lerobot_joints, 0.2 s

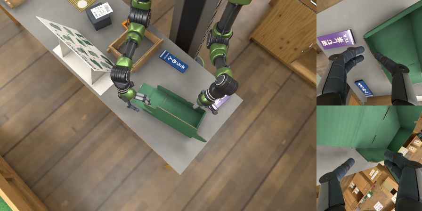R joints -19 19 79 9 -76 -95, 589 81 62, -2 79 -62, -52 52 68, 70, tips 0 -44 146, 12 43 146, -12 43 147. L joints 27 -3 125 31 -99 131, 425 343 119, -5 5 -100, 84 -54 -7, 23, tips 0 21 146, 12 -20 147, -12 -20 146. Torso joints 636. Base. Camera 837 281 1167, -26 -12 -96, -54 84 5
{"right_j1.pos": -18.9, "right_j2.pos": 19.0, "right_j3.pos": 79.4, "right_j4.pos": 9.2, "right_j5.pos": -75.6, "right_j6.pos": -94.7, "right_grip.pos": 55, "right_thumb_x.pos": 0.0, "right_thumb_y.pos": -43.9, "right_thumb_z.pos": 145.6, "right_index_x.pos": 11.5, "right_index_y.pos": 42.7, "right_index_z.pos": 146.4, "right_middle_x.pos": -11.5, "right_middle_y.pos": 42.8, "right_middle_z.pos": 146.5, "left_j1.pos": 26.8, "left_j2.pos": -3.2, "left_j3.pos": 124.6, "left_j4.pos": 30.5, "left_j5.pos": -99.0, "left_j6.pos": 130.6, "left_grip.pos": 19, "left_thumb_x.pos": 0.0, "left_thumb_y.pos": 20.9, "left_thumb_z.pos": 145.6, "left_index_x.pos": 11.5, "left_index_y.pos": -19.8, "left_index_z.pos": 146.5, "left_middle_x.pos": -11.5, "left_middle_y.pos": -19.5, "left_middle_z.pos": 146.4, "t1.pos": 636.4, "forward.pos": 0.0, "left.pos": 0.0, "turn_left.pos": 0.0}

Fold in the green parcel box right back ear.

{"right_j1.pos": -18.8, "right_j2.pos": 19.0, "right_j3.pos": 79.5, "right_j4.pos": 9.2, "right_j5.pos": -75.6, "right_j6.pos": -94.7, "right_grip.pos": 56, "right_thumb_x.pos": 0.0, "right_thumb_y.pos": -44.5, "right_thumb_z.pos": 145.5, "right_index_x.pos": 11.5, "right_index_y.pos": 43.0, "right_index_z.pos": 146.2, "right_middle_x.pos": -11.5, "right_middle_y.pos": 43.2, "right_middle_z.pos": 146.5, "left_j1.pos": 33.9, "left_j2.pos": -5.7, "left_j3.pos": 120.4, "left_j4.pos": 36.1, "left_j5.pos": -87.1, "left_j6.pos": 154.0, "left_grip.pos": 19, "left_thumb_x.pos": 0.0, "left_thumb_y.pos": 21.6, "left_thumb_z.pos": 145.8, "left_index_x.pos": 11.5, "left_index_y.pos": -20.1, "left_index_z.pos": 146.6, "left_middle_x.pos": -11.5, "left_middle_y.pos": -19.9, "left_middle_z.pos": 146.5, "t1.pos": 636.4, "forward.pos": 0.0, "left.pos": 0.0, "turn_left.pos": 0.0}
